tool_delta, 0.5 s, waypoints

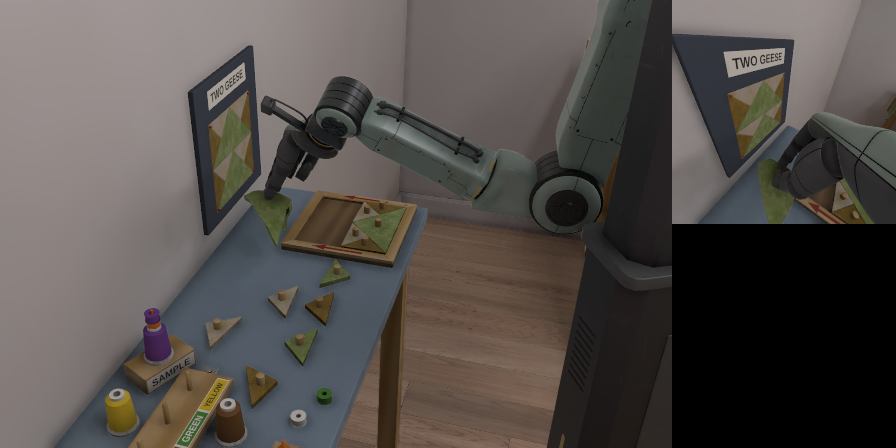R -113 607 1128, -49 87 0, 5 3 100, 0, tips 19 43 149, 22 70 151, 8 53 83, -13 50 74. Base. Camera 1603, 0 52 86, 100 1 0

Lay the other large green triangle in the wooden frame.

R426598463499500501500t501504499i501496499m500500500r500500500 B500500500
